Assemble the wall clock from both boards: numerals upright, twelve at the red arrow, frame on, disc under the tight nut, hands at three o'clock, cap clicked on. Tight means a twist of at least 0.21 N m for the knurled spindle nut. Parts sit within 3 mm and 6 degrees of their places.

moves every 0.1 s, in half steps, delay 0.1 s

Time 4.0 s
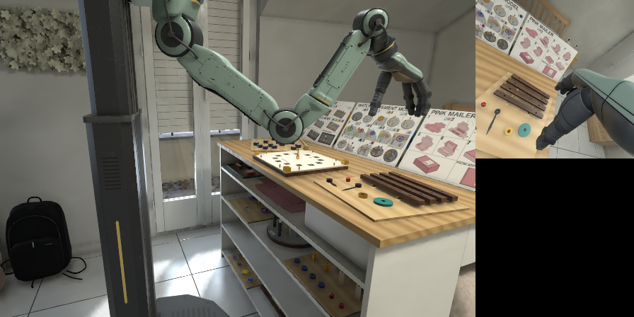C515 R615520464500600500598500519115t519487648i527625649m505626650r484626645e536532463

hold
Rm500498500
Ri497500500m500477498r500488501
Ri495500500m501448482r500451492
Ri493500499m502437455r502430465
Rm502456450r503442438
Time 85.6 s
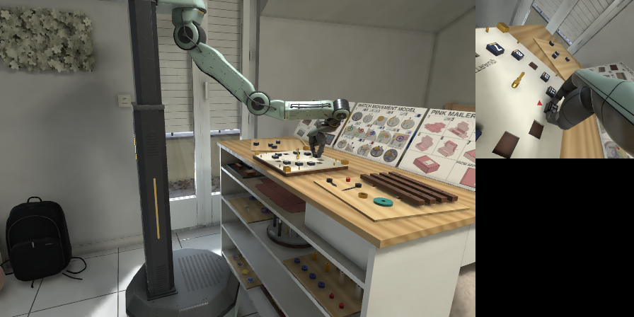C515 R595582587505599511465491593009t520537648i521577650m509554576r486552567e523522568

R501502504487500506500t500503499i500497499
R502504506485500507500t500499500i500501500
R501504504489500504500
R501504502494500502500t500499500
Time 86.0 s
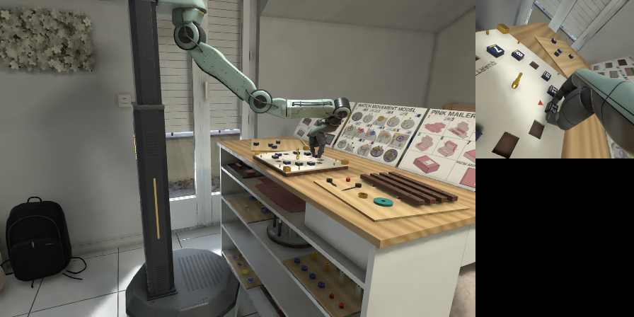C515 R595583587501600502465498594011t520536648i521579650m509554576r486552567e525520570

R501504502t500498500i500501500
Rt500496500i499503500
Rt500492500i499506500m500499504r500498504
Rt500491501i499507500m500499507r500497507
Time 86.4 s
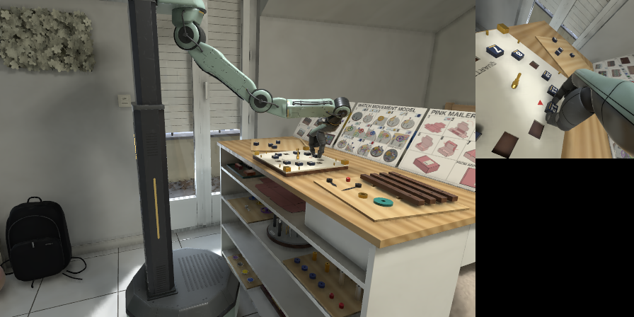C515 R595583588501600502465499594015t520533648i520581650m509553577r486551568e525520571

Rt500491501i499507500m499501508r500497508
R500494500498500501500t500493501i499505500m499500507r500499507
R498476501t499494500i500499500m500500506r500500505
R496460508499506503500t499500500i500496500m500499504r500500503
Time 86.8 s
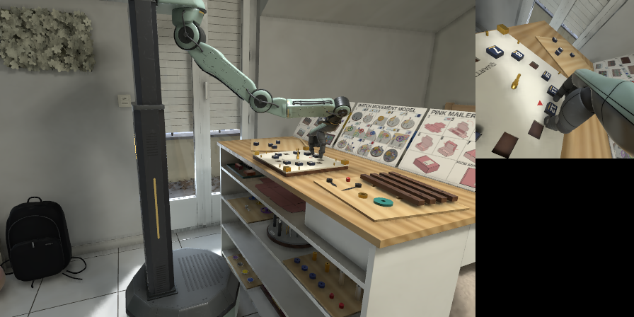C515 R595581588501600501465500594027t520525649i519588650m508553586r486549578e525520571

R484462524499518503500t500503500r500500502
R474472538500528500500m500500502
R467482548500534500500
R465488555501540502500t500501500
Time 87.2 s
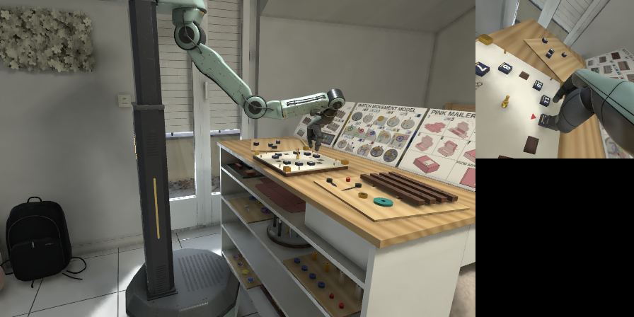C515 R590574595501600499484501599022t519527649i520585650m508552589r486549579e516530574

R464494558501544502500
R461496561500546500500
R455498569502550499500
R448500575502556499500
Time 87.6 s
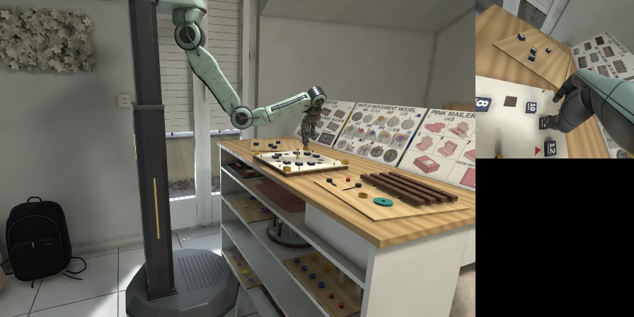C515 R582573608500600499519501598022t519528649i520584650m508552589r486549579e499542580

R448500580502558499500
R448500582502560499500
R448500582500560500500
R449502577500558500500
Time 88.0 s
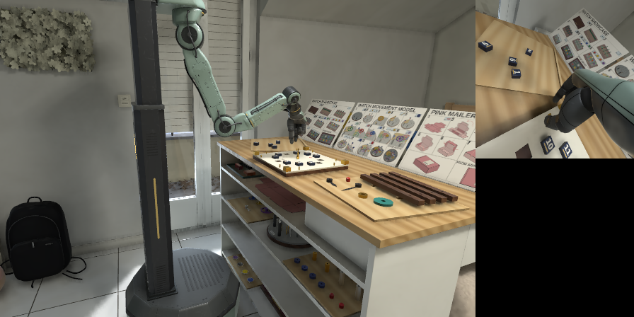C515 R570573626500600499561501579022t519528649i520584650m508552589r486549579e479551586

R452502572502554499500
R453502571502552499500
R455504571502552499500
R455510569500552500500
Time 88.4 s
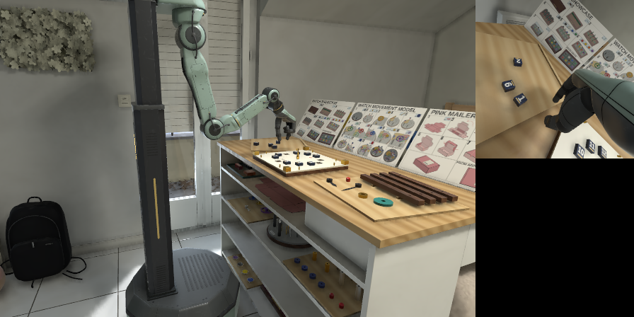C515 R560573642500600500588500548022t519528649i520584650m508552589r486549579e466554590

R456514566500550500500
R466520553500538500500
R477526534500526500500
R490522516
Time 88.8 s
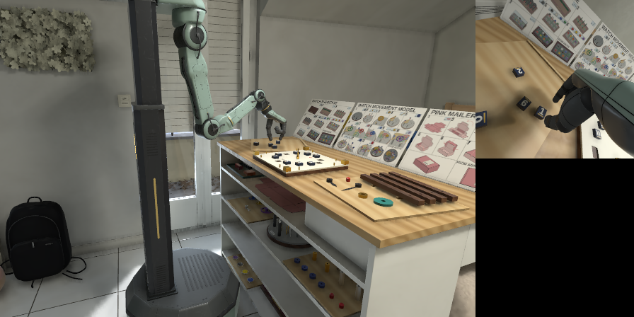C515 R552577653500600500598500520022t520528649i520584650m508552589r486549579e462554593

R497514505
R500508500
hold
hold
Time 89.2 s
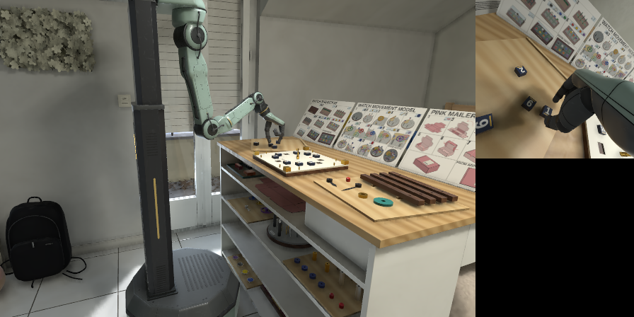C515 R552580654500600500598500519022t519528649i520584650m508552589r486549579e462554593

hold
R499516498500496500500
R499530498500494500500t500502500
R498530501502494499500t500506500i501496500
R498524501t500509500i501492500
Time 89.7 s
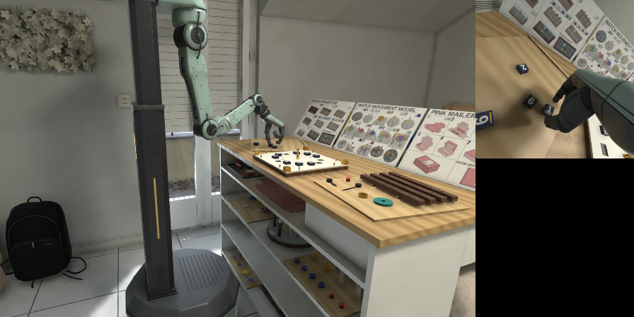C515 R552584654500600500598500522020t520529649i520584650m508552589r486549579e460555591

R500514500t500505500i501490500
R500506500t500505500i500496500
Rt500501500i499500500
Rt500506498i500496499m500500499r500500499
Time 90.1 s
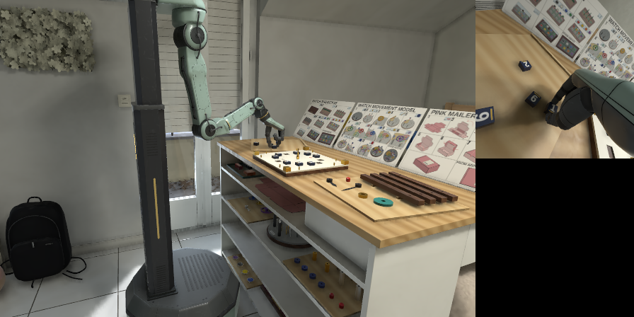C515 R551586654500600500597500523011t520535649i521578650m508552589r486549579e459555590

Rt501510497i502490497m500499496r500500496
Rt501512496i502488496
R500496500t501511497m500500496r500500496
R500478500t501512497i502488497m500500496r500500497
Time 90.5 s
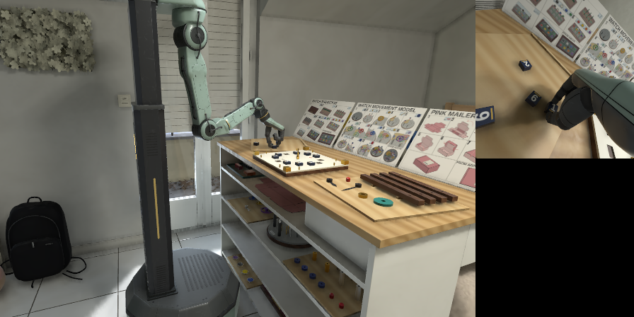C515 R551586654500600500597500523008t520536648i521576649m508552586r486549576e459555590

R503458495m500500496r500500497
R515448474m500500496r500501497
R528450451498498501500
R543458425m500500496r500501497
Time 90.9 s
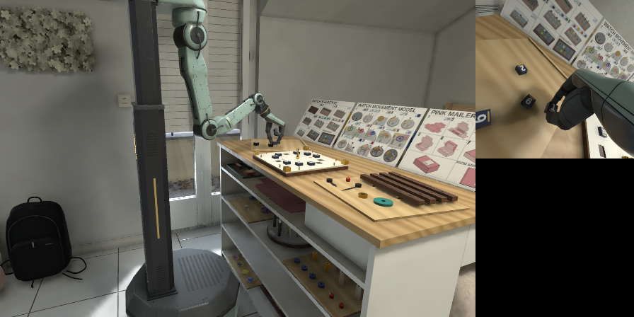C515 R553577650500600500597500523008t520537648i521576650m508552581r486549572e462554591

R554470405500496500500
R558484393500494500500m500501497r500501497
R560496391500496500500
R560500393500496500500
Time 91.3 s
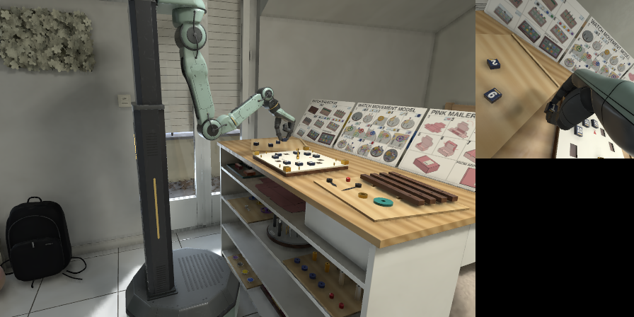C515 R565572629500600500596500527009t520537648i521576650m508553577r486550568e467554588

R562500392498496501500
R562500392497496499500
R560500393499496498500
R558500393499496498500
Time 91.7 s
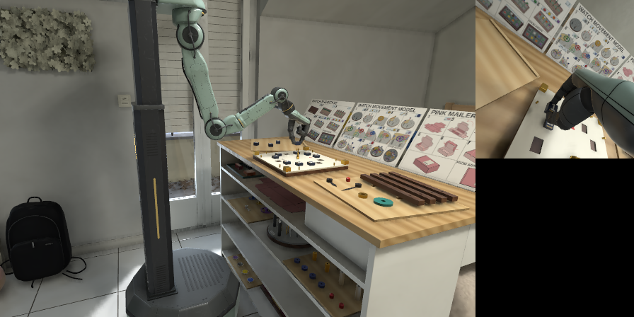C515 R579572605500600500595500530009t520537648i521576650m508553577r486551568e476552583

R558500393497496499500
R557508396498496501500t502512497m500501499r500501499
R553516403500496500500
R539522431
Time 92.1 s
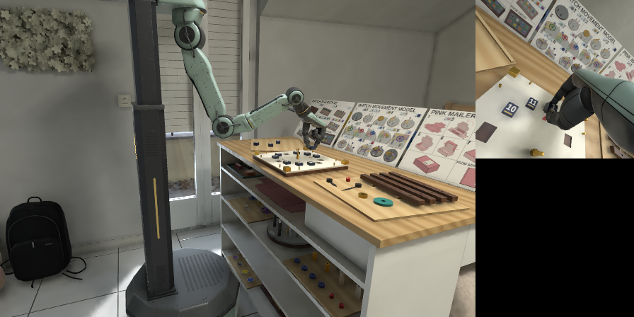C515 R592573582499600500594501534009t520537648i521576650m508554576r486551567e488548575

R523524459499498498500
R510520484
R501510497
R498506501
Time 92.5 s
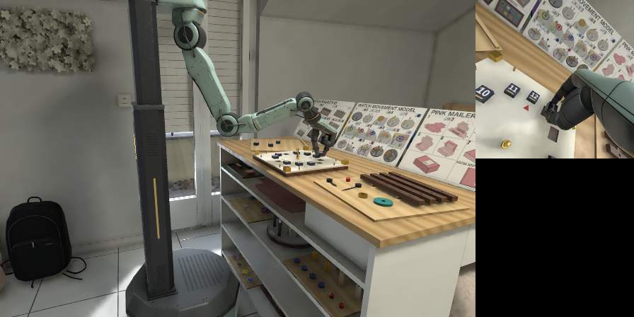C515 R596578574500600501594500535009t520537648i521576650m508554576r486552567e489547573

hold
hold
hold
R496512501491502486500
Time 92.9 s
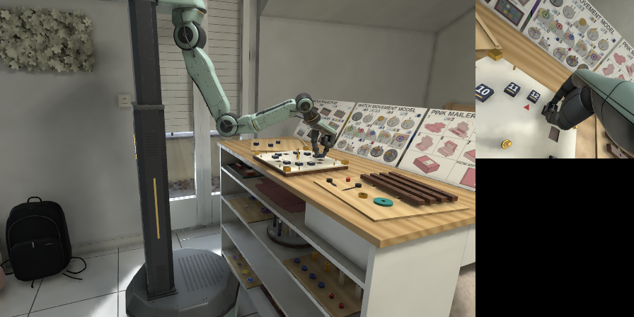C515 R596579574500600500594500535009t520537648i521576650m508554576r486552567e489547573

R492520502486504475500
R490518503492502482500
R496508501498500492500
R500506500501500502500
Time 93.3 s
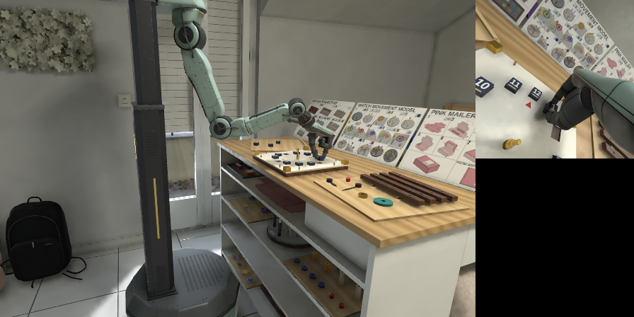C515 R595582574512599494594491534009t520537648i521576650m508554576r486552567e480551576

R500506500502500508500t502509498i501491498
R502504499506500513500t500503499i500497499
R504504499507500515500t500499500i500499500
R503504497506500511500i500500499
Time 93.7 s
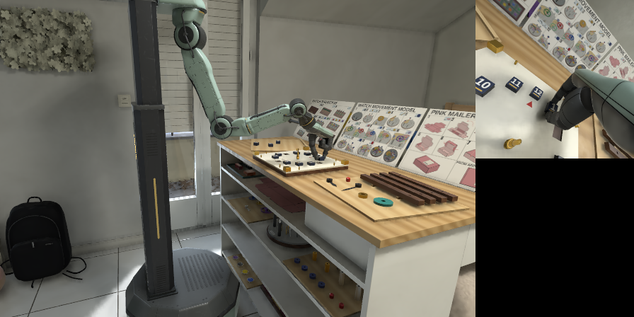C515 R596583574505600497594496534010t520536648i521578650m508554576r486552567e485549575

R501504497504500505500t500499500
Rt500499500i500501500
Rt500496500i500503500
Rt500492500i499506500m500499504r500499504
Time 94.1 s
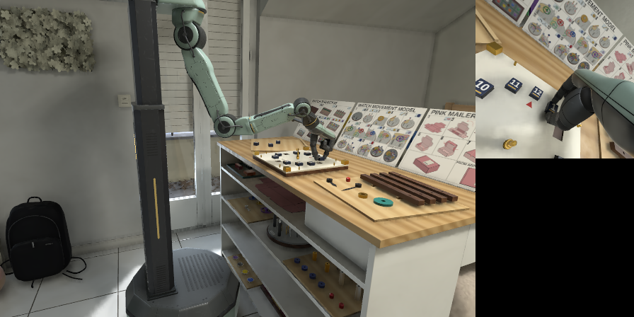C515 R596583574502600499594499534012t520536648i521579650m508554576r486552567e486548574

Rt500491500i499506500m500499507r500498506
R500498500t500491501m500500507r500499506
R500480500501500502500t499493501i499501500m500500507r500499507
R497460505501498502500t500498500i500499500m500500506r500499506
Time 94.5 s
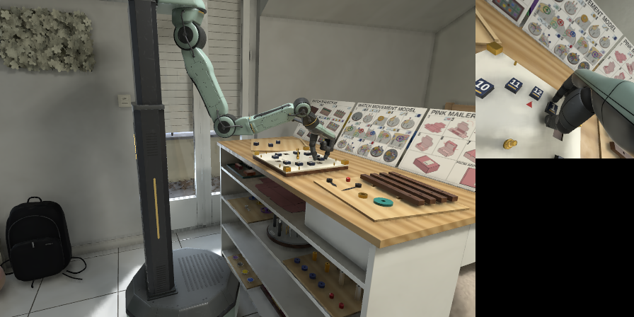C515 R596583574501600499594499534024t520526649i520585650m508553583r486550573e487548574

R484456524501494502500t500502500i500499500m500499505r500499505
R467464548501490502500t500503500m500500502
R449476577501486502500t500503500m500500502
R436486596501482502500
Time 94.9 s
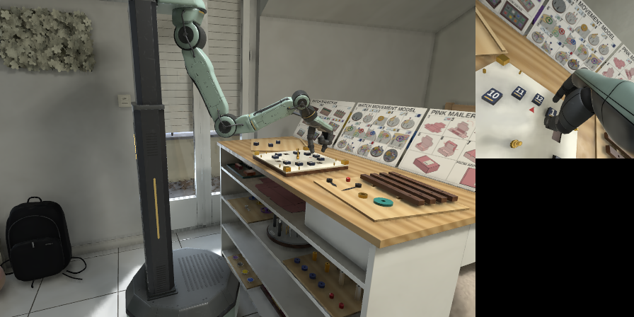C515 R591574581501600500592500539022t520527649i520585650m508552588r487549579e484549577

R428494605501478502500
R428498605500478500500
R429502607501478502500
R429502607503478501500
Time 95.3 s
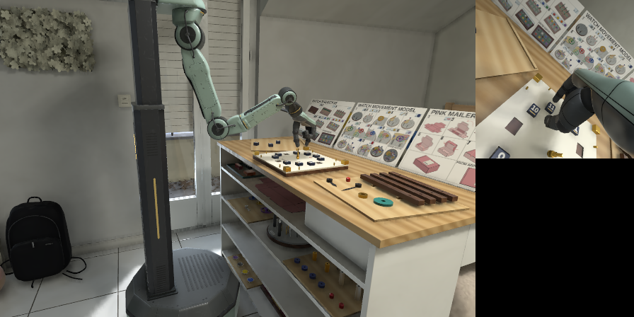C515 R575573604501600499585500553021t520528649i520585650m508553590r487549579e473553582

R429502607503478501500
R429500607501478502500
R429500607501478502500
R429502607503478501500
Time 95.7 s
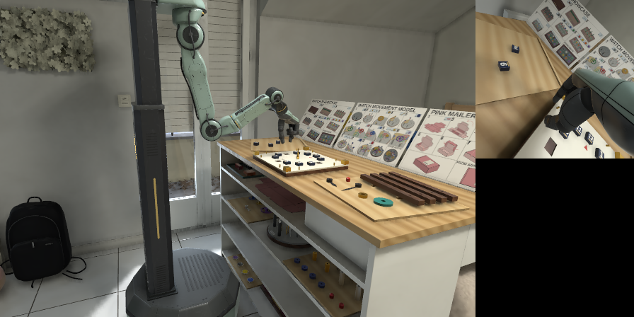C515 R560573627501600499575500566021t520528649i520585650m508553590r487549579e465554586

R429502607503478501500
R429500607503478501500
R429500607503478501500
R428502605503478501500
